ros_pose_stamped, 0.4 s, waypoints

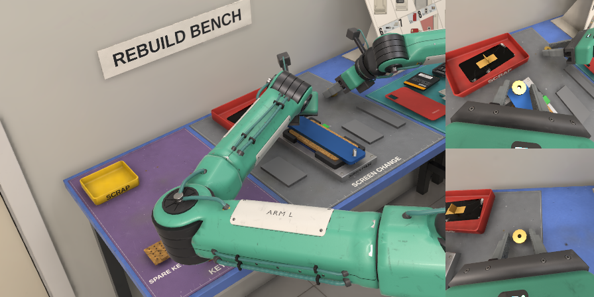R 743 -174 19, 71 16 -69, 22 -98 0, 42. L 680 16 59, 53 -50 -68, -69 -73 0, 45. Base. Camera -119 690 719, 70 -41 -58, -56 -82 -11
right_pose: {position: {x: 0.7429, y: -0.1739, z: 0.0193}, orientation: {x: -0.913, y: -0.101, z: -0.392, w: 0.045}}
right_gripper: {position: 0.0419}
left_pose: {position: {x: 0.6802, y: 0.0160, z: 0.0594}, orientation: {x: 0.852, y: -0.338, z: 0.371, w: 0.149}}
left_gripper: {position: 0.0445}
base: {forward: 0.0000, left: 0.0000, turn_left: 0.000}

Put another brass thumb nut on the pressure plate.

right_pose: {position: {x: 0.7429, y: -0.1736, z: 0.0267}, orientation: {x: -0.913, y: -0.103, z: -0.391, w: 0.046}}
right_gripper: {position: 0.0000}
left_pose: {position: {x: 0.6800, y: 0.0169, z: 0.0598}, orientation: {x: 0.864, y: -0.324, z: 0.358, w: 0.145}}
left_gripper: {position: 0.0452}
base: {forward: 0.0000, left: 0.0001, turn_left: 0.000}
